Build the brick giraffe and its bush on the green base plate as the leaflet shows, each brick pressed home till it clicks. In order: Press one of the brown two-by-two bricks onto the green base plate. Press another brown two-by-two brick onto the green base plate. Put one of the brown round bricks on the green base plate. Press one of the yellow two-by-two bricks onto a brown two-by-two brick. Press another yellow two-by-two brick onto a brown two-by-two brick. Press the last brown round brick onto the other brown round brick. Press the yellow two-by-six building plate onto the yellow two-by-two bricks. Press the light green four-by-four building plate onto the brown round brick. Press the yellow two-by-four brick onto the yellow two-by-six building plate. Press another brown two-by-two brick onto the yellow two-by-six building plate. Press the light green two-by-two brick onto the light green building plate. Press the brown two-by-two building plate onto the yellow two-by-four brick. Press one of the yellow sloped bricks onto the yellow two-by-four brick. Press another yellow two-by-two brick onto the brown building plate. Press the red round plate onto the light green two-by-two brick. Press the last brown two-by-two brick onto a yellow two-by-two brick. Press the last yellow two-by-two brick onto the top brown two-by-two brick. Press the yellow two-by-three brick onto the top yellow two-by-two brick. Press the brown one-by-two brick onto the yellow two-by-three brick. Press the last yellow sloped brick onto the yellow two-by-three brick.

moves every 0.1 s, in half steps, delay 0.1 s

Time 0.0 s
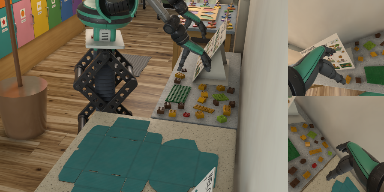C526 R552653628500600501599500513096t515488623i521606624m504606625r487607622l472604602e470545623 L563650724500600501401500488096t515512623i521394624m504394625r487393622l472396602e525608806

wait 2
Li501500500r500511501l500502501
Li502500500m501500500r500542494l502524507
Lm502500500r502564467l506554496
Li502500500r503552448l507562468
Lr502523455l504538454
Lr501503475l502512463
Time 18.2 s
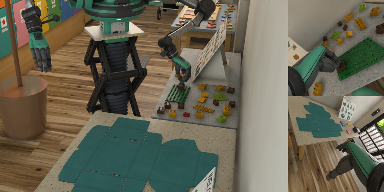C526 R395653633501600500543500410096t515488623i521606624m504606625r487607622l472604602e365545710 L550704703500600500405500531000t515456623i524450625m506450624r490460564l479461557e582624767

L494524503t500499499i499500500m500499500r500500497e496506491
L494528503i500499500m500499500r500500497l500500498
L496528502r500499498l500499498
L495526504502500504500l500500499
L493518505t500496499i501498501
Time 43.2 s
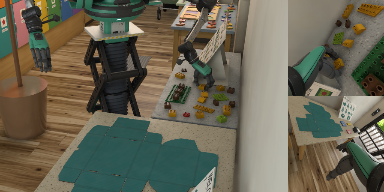C526 R395653633501600500543500410096t515488623i521606624m504606625r487607622l472604602e365545710 L578710705512598517417500556041t515482624i523427626m506426625r490459566l479461560e586617776

Lt500496500i500506500m500505500
Lt500496500i500506500m500505500
L500500500t500495500i500506500m500505500
Lt500498500m500505500
Lt500500499i500501499m500505500
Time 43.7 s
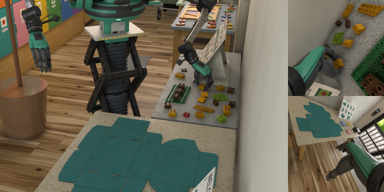C526 R395653633501600500543500410096t515488623i521606624m504606625r487607622l472604602e365545710 L578710705512598517417500556029t515478625i524434626m506433625r490459566l479461560e585617776

L500496500t501492498i500506498m500502499
L500478500t502479495i499510497m500506497r500500497l500499498
L496454500500498500500t503468490i498515495m499511495l501500497
L471440498500490500500t503467489i497517494m499513494l501499497
L446440495500482500500r500500497l501499497
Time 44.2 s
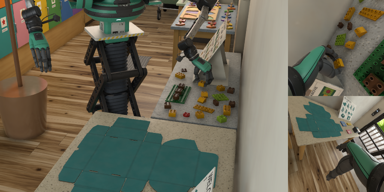C526 R395653633501600500543500410096t515488623i521606624m504606625r487607622l472604602e365545710 L577704705512598517416500555026t515476624i524435625m506434625r490459564l479461558e586615778

L422450492500474500500e496512450
L409464490499470502500t504469489r500500497l500500498
L412480489502472501500r500500497l500500498
L423492491502476501500
L447508495500484500500r500500497l500499498
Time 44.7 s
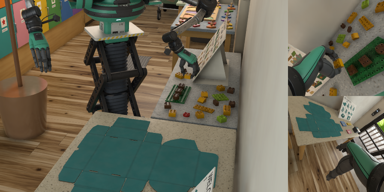C526 R395654633501600500543500410096t515488623i521606624m504606625r487607622l472604602e365545710 L556694703507598518406500534026t514476624i524435625m506434625r490459560l479460554e584620766

L473522499500492500500
L491518500
L497508501r499499498l500499498
hold
hold
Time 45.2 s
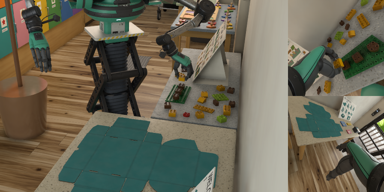C526 R395653633501600500543500410096t515488623i521606624m504606625r487607622l472604602e365545710 L551697703506598519404500528026t514475624i524435625m506434625r490459557l478459552e581625760

L498514499501498498500m500514494r500498499
L497526501502496497500
L497526501
L500520500
L500516500
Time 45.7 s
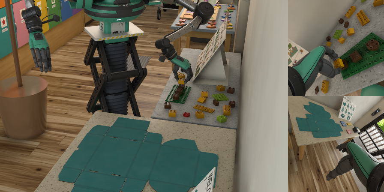C526 R395653633501600500543500410096t515488623i521606624m504606625r487607622l472604602e365545710 L550701703507598520404502527026t514476624i524435625m507434625r490457556l478458551e579627758

L500512500
L500514500e498500495
L500522500
L500526500
L499528502
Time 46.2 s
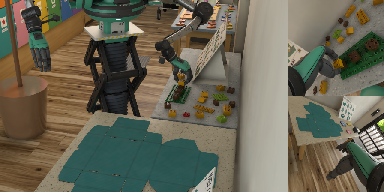C526 R395653634501600500543499410096t515488623i521606624m504606625r487607622l472604602e365545710 L550703703508598519404502526025t513476624i523436625m507435624r490457556l478458551e579627758

hold
hold
L500518504
L500514504
hold
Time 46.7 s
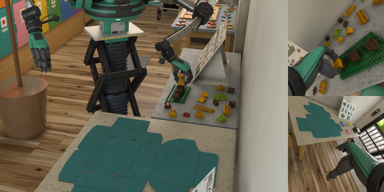C526 R395654634501600500543499410096t515488623i521606624m504606625r487607622l472604602e365545710 L550704703507598519404502526025t512476624i523437625m507435624r490457556l478458551e579628757

L498514503
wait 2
L499504502
L499494502
L499494502500496500500
L500496500500490500500
